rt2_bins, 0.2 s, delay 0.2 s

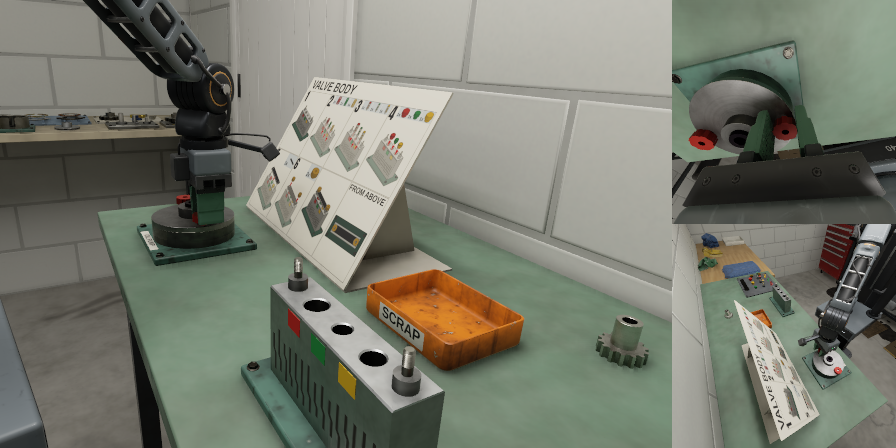R 459 169 65, 0 0 -100, -19 -98 0, 28. Camera 154 -492 297, 62 72 -33, 77 -64 4

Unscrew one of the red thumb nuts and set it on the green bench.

0 128 128 128 128 130 133 138
